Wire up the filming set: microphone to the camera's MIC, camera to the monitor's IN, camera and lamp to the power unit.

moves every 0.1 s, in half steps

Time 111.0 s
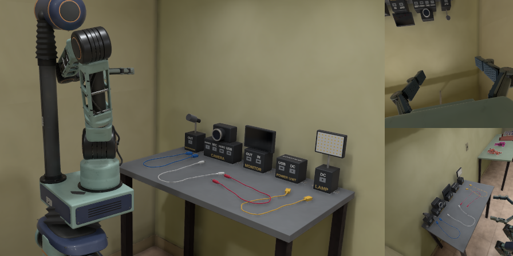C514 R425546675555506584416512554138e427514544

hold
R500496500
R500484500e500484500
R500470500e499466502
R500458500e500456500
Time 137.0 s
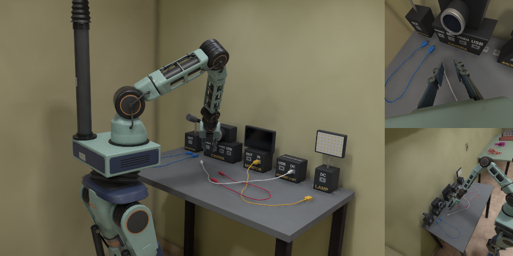C514 R522645745502575566600499498032e519525642

R463538524500482500500
R480534513500490500500
R491524506
R497514501
hold
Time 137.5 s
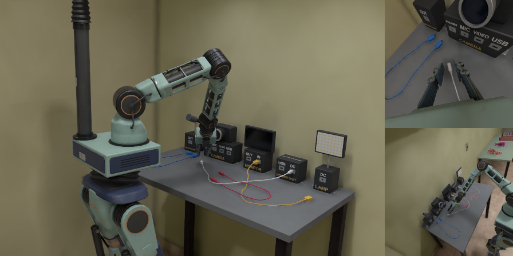C514 R517652749497575566600498507032e521533646

hold
hold
R498522506
R497544512
R496546509
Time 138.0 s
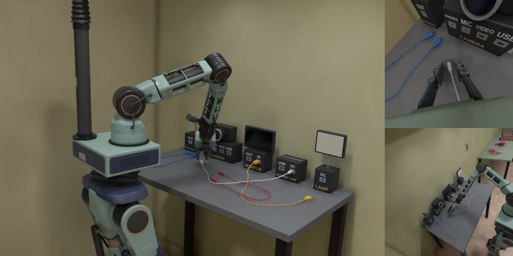C514 R516659750496576565600499507032e522537648

R499534504502500501500
R500522500
R500516500
hold
hold
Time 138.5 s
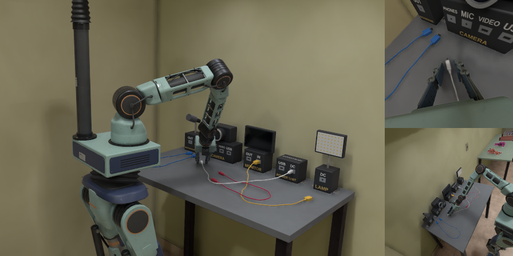C514 R516663750496575566600499507032e524543648

R498504499497500501490
R498504499497500501490
R498504499500500500490
R500502500500500500490
R500502500500500500490
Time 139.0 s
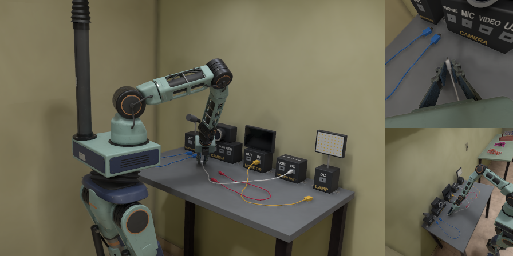C514 R516663750496575566600499507014e524543648

R500502500500500500483
hold
hold
R500498500
R504478493
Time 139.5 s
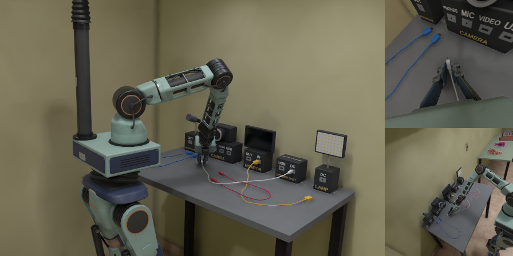C514 R516663750496575566600499507012e524543648

R514454483
R533442462493504500500
R553444441488510500500
R568456430483516501500
R576468425480520501500
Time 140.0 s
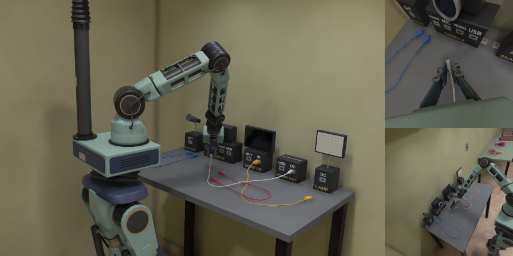C514 R529649736502581558600499498012e520526641

R577478424480522501500
R578484425483520501500
R578488425484518502500
R579490423487518501500e489478488
R581492424490518501500e495486482
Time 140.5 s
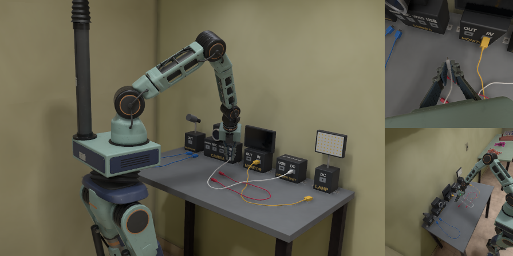C514 R550645716510588546598499480012e515516636

R580494426492516502500
R580498426494516501500
R580498426496516499500
R582500427498516499500
R582500427500516500500
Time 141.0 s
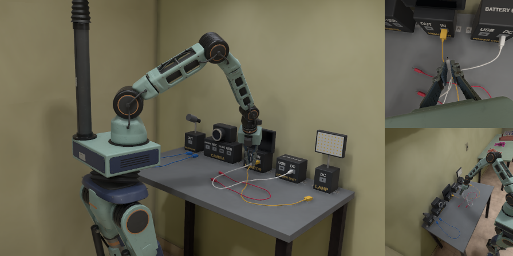C514 R572644696515590540594499466012e517517627

R582502427501516498500
R582502430502516497500
R584504431504516498500
R584504433507516497500
R583506435509516494500
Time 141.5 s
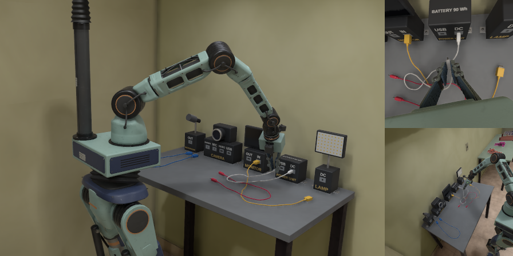C514 R595645677523588541588500452012e523525615

R585506436511518491500
R591508435514520490500
R593508439515522488500
R594510445516522487500
R593512453517522485500
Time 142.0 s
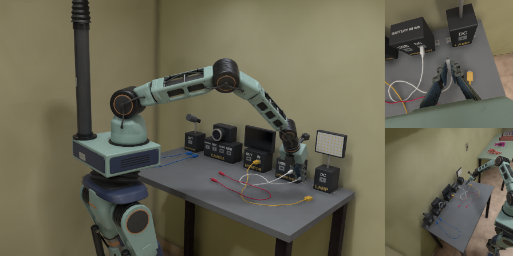C514 R620647661539579547577499437012e527539600

R585514470513516487500
R565512488507510493500
R545510501
R527508510
R512504508
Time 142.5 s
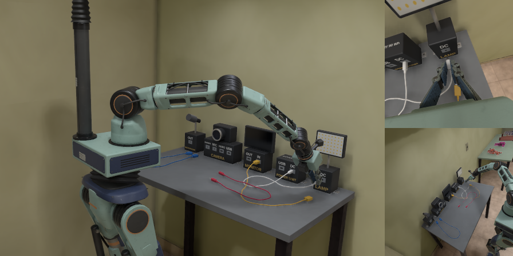C514 R633650659545575548573499432012e530552600

R502500504
R500498500501500498500
hold
R500502500
hold
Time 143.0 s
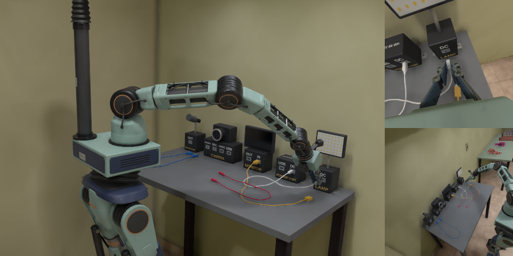C514 R633650659546575548573499432012e530553600

hold
R509500508
R517500518500498500500
R517502518
R513500513
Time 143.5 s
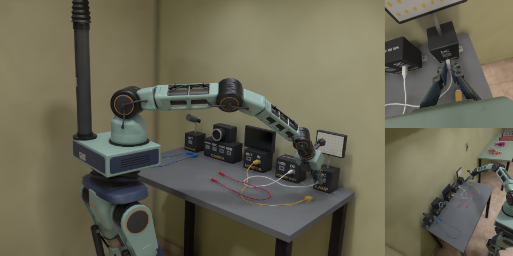C514 R636650662545575548574499432012e531556604

R508500510
R509500511
R513500513
R518500517
R522500522
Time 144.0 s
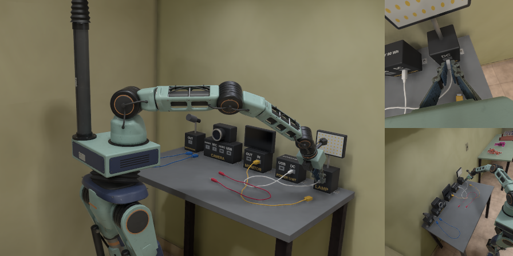C514 R639650665545575548574499433012e532559608

R521500523
R518500519
hold
R511500512
R506500506
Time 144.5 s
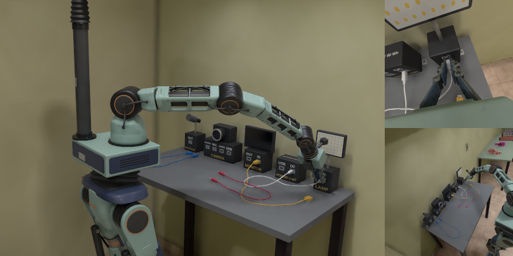C514 R639650665545576548574499432012e533560610

R502500504
R500500500
hold
hold
R499500502500500500520
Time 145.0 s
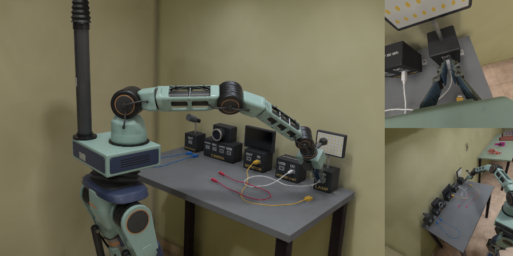C514 R639650665545575548574499432013e532559608

hold
R500500500
hold
R497498498
R484482492
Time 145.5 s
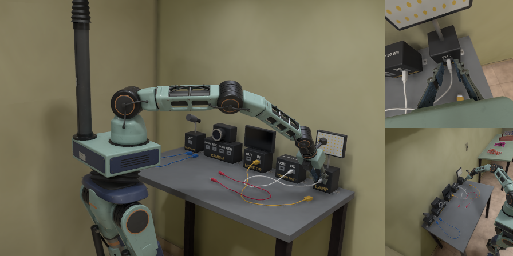C514 R638650665545575548574499432032e532558608

R467466488500498500500
R442456493495488504500
R422460506491478511500
R420470517487470513500
R424480524485468512500
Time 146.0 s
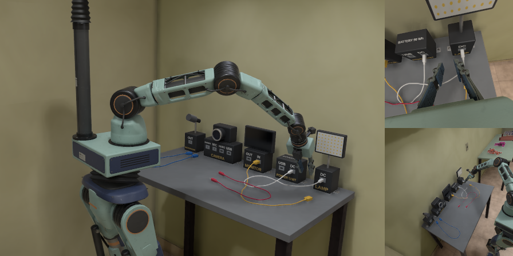C514 R621640666533581549584499445032e528541603

R423486530483466511500
R419490535485464509500
R413492541486462507500
R409494548488462507500
R404498552492464504500
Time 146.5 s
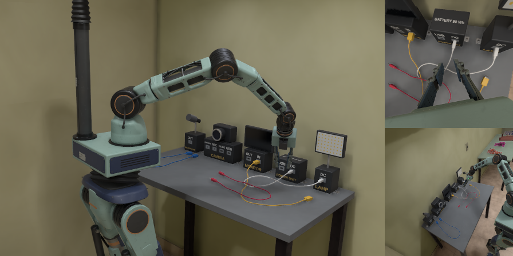C514 R598638676513588545597499476032e525531608

R403500553496464502500
R403502556499462502500
R406506555502464501500
R406508555506464502500
R409510555509464501500
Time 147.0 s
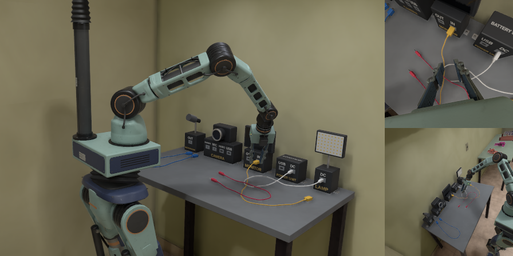C514 R572640691497588548600499509032e523526609

R415512552512464503500
R420516548516464505500
R431516543517466507500
R436516539519466508500
R443518536519468508500
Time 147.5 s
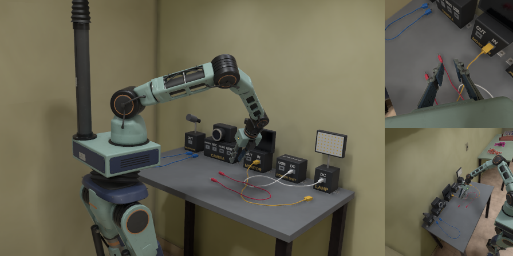C514 R552644703476580555591499541032e527536606

R445522533519470508500e520562499
R452526529516476508500
R457530525512482508500
R473528516
R486524507
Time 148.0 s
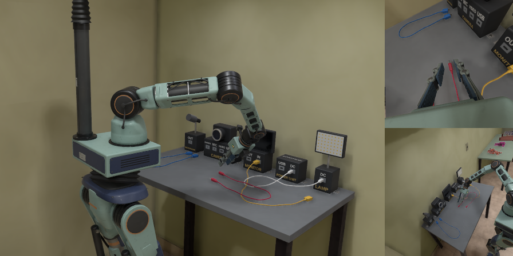C514 R542651709462572558583499555032e531550607

R496514502500500500500
R500506500
hold
hold
R498510503
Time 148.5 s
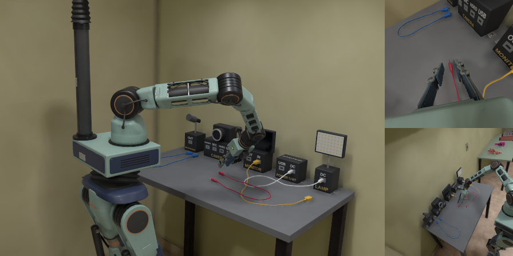C514 R541653710462572558583499555032e531551607

R495522508
R495538511500498500500
R496546509
R497538505
R499522502
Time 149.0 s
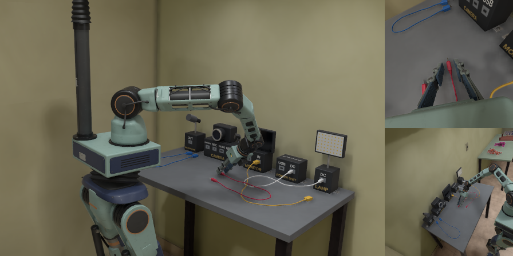C514 R540662712461572558583499556032e532558610

R500512500
R500506500
hold
R500502500
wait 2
R500502500500500500490
R500502500500500500490
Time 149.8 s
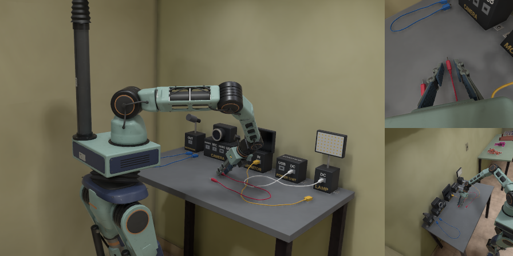C514 R540663712462572558583499556031e533559611

R500502500500500500469
hold
hold
hold
R499488502
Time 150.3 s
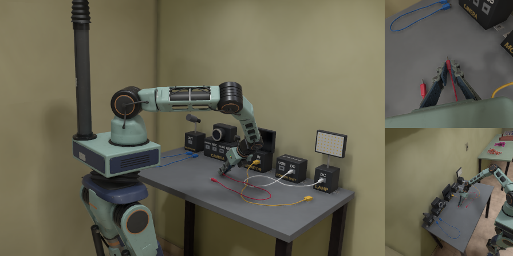C514 R540663712462572558583499556012e533559611

R498466503
R492446512495508497500
R484438525487520494500
R478446533481530492500
R475462534479536491500
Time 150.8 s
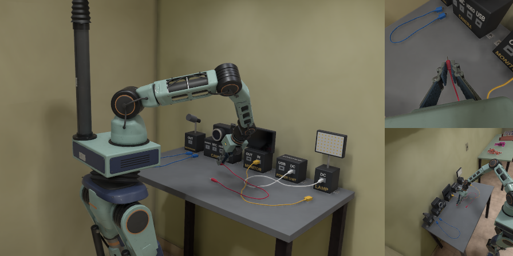C514 R537651716472578556590500545012e529541615

R473474537478542493500
R468482541480542494500
R466486547482544495500
R466490552487546498500
R463492557491548499500
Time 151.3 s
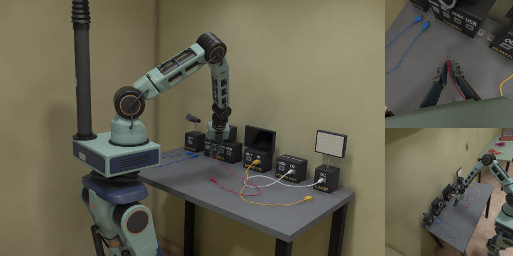C514 R528646728498587549600500505012e514517641

R463498560497548501500
R467500562504548498500
R470504560509546497500
R473506559513544494500
R481508557517542492500
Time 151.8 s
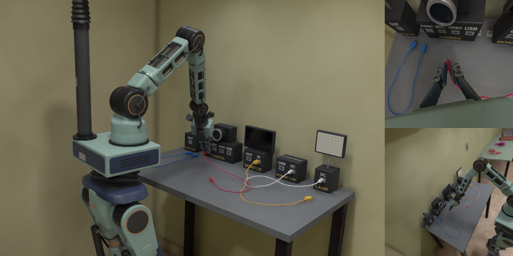C514 R520646745520584550593500463012e495512666

R489510553519542489500
R494512549519542486500e463534564
R500514550516534487500e469540558
R509516549512524489500e474542550
R516514542509512494500e482534534
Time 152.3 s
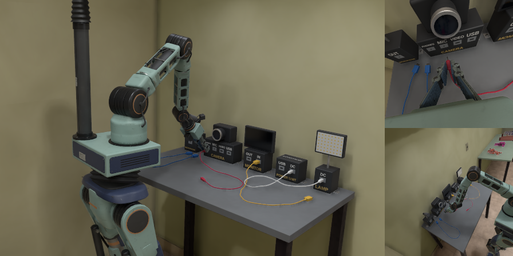C514 R519649759546573551575499434012e484521683

R515510529504504498500e495524518
R510506518e503514507
R504502508
hold
hold
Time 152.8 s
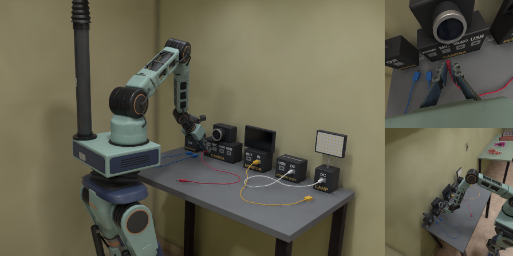C514 R521651763547571551574500432012e484524685

hold
R509500508
R516500515
R515502517
R510500514501500498500
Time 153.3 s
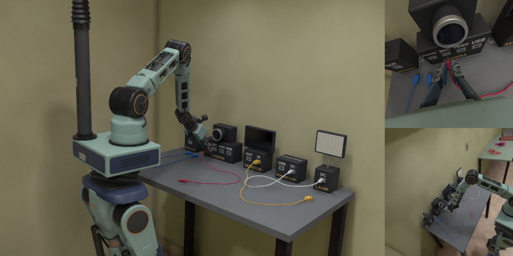C514 R524651766547572551574500432012e484525686

R509498511
R511500509
R516500515
R521500523
R522498524
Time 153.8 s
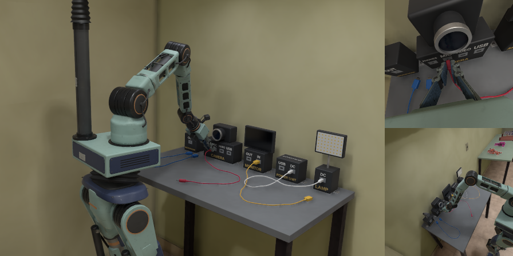C514 R527651769548571551574500432012e483527687

R522498524
R521500523
hold
R513500513
R507500507
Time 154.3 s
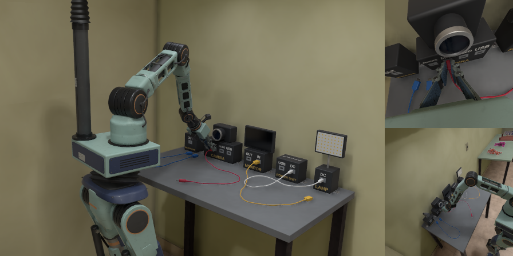C514 R527651770547572551574500432012e482528688

R504500505
R502500501
R502498501
hold
R502498501
hold
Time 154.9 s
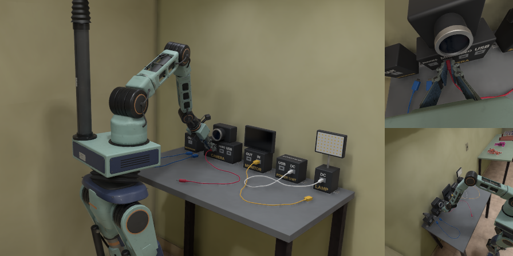C514 R527651770548571551574500432012e483528688

R502498501501500498528
hold
hold
hold
hold
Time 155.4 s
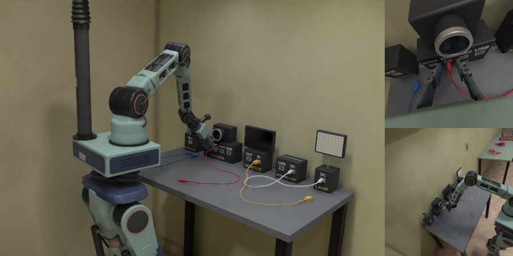C514 R528650770548571552574499432040e483528687

hold
R497498498
R486482488
R472464481
R448450485503502499500
R427456495504506498500e454458496
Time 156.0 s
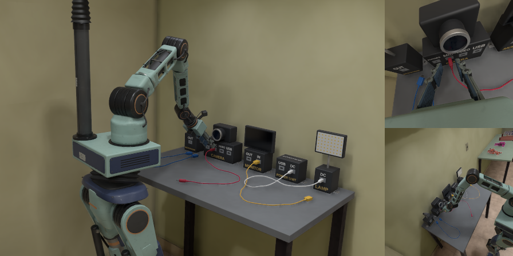C514 R521644767548570552573500432040e480521685

R419488521502506497500e448494521
R425522544503506495500e450532544
R445544547503506495500e462552547
R464546533502506497500
R478538519
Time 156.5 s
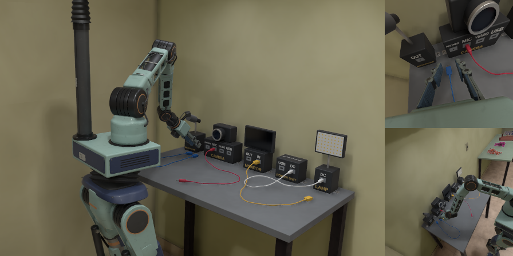C514 R504649775554567551569500428040e469527694

R489526509
R498512503
R500504500
hold
hold
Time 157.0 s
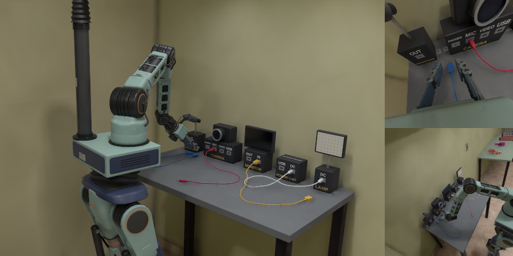C514 R503652776554567551569500428040e468531696

R503510502502504501500
R506524506500506500500
R504540508500506500500
R506546506501506498500
R503536502
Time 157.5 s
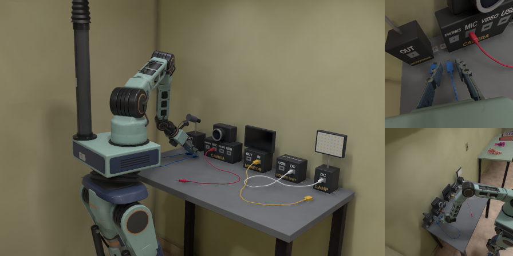C514 R504661778557566549565500424040e468538699

R502522501
R500510500
R501508498
hold
R500502500
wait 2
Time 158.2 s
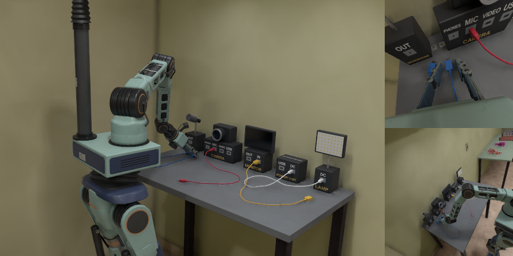C514 R504663778557566549565500424040e468541700

R500502500499500502490
R500502500499500502490
R500502500500500500490
R499502502500500500469
hold
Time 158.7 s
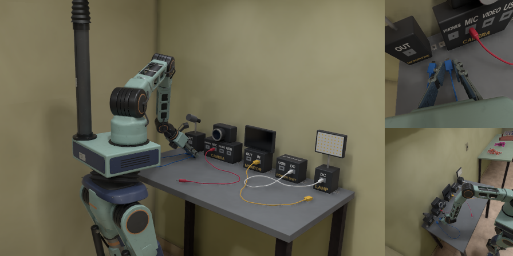C514 R504663778557566549565500424023e468541700

hold
hold
hold
R497492493
R489474483
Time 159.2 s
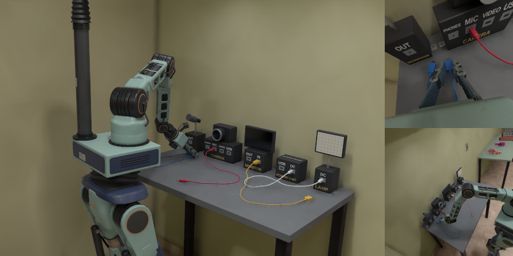C514 R504663777556567549565500424020e468540700

R487452470
R490436450500498500500
R504438436
R524448427500496500500
R542464425500494500500e542448454
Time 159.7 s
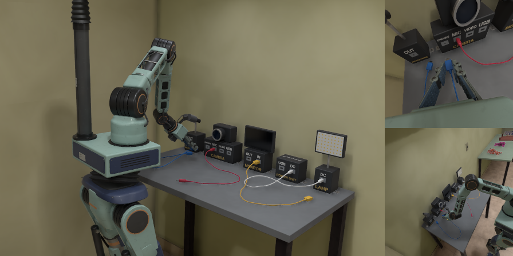C514 R504648763555566550567501426020e469523691

R557480428500494500500e553466456
R567492434500494500500e555480460
R575502441500494500500e560492460
R581510453500494500500e565504464
R587516469501494498500e564514468
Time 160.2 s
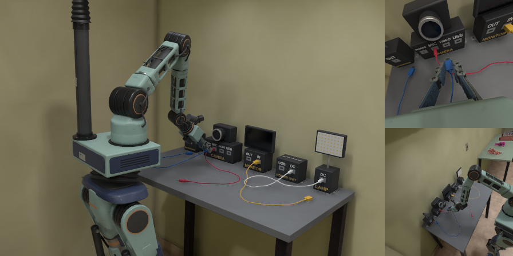C514 R523646746552566554571500430020e485518679

R581520486e556524477
R567520503500498500500
R549514513498498499500
R531508515
R514506512
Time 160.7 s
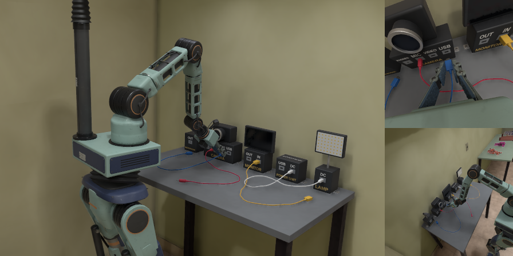C514 R539651747552566555573499432020e495523677

hold
hold
hold
hold
R509500511
R517500518
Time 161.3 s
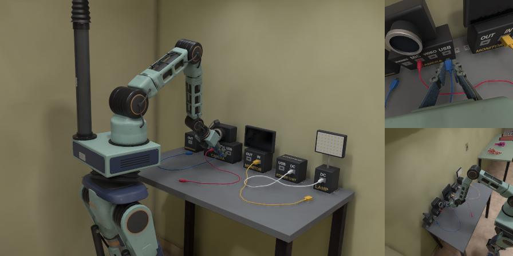C514 R540651748552566555573499432020e495524677

R517500518
R511500512
R511500509
R511500509
R513500513
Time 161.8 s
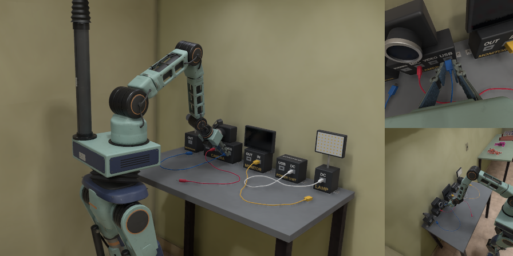C514 R544651752552566555573500432020e495526678

R515500517
R521500523
R524500525
R520500520
hold
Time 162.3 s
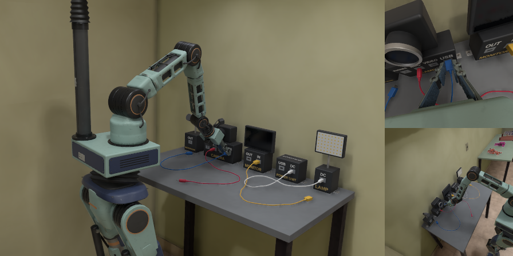C514 R545651753551567554573499432020e495527679

R515500514
R509500508
R504500505
R502500501
hold
